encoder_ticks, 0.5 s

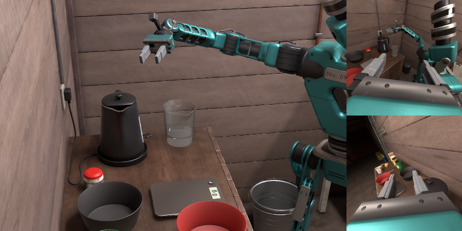R joints 109 110 -87 91 -40 51 -47, 409 -564 353, 92 34 -17, 33 -94 -9, 45. L joints 86 41 -21 104 -44 83 -12, 303 109 525, -16 -95 -29, -99 17 -2, 94. Torso joints 206. Camera 1648 487 975, -70 -54 -46, -61 80 -1
3291,3305,1058,3083,1589,2628,1518,45,3029,2510,1806,3226,1544,2991,1914,94,206

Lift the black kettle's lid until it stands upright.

3341,3151,828,2826,1848,2581,1170,45,3029,2510,1805,3226,1544,2992,1914,94,206
